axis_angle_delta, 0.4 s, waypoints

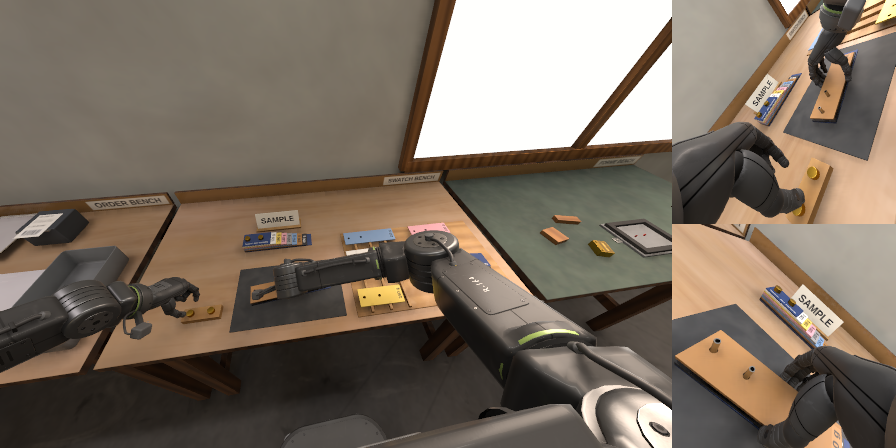R 500 71 20, -2 7 -100, 100 8 -1, 52, tips 12 7 104, 18 71 105, 3 72 105, -11 72 102, -23 68 92. L 442 299 95, 0 -1 -100, -86 50 0, 17, tips 13 -19 104, 13 -60 105, 5 -37 63, -8 -34 56, -18 -33 51. Base. Camera 134 -12 625, 70 -13 -71, -17 -98 0

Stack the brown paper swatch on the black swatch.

right position: 0.1 0.0 -0.8; rotation: 0.59 -0.79 -0.17 0.1; gripper: 5.7; thumb: 0.0 -0.3 0.0; index: 0.0 0.2 0.0; middle: 0.0 0.3 0.0; ring: 0.0 0.3 0.0; little: 0.0 0.3 0.0
left position: 0.0 0.0 0.0; rotation: 1.00 -0.08 0.00 0.1; thumb: 0.0 0.0 0.0; index: 0.0 0.0 0.0; middle: -0.1 0.0 0.0; ring: 0.0 0.0 0.0; little: 0.0 0.0 0.0
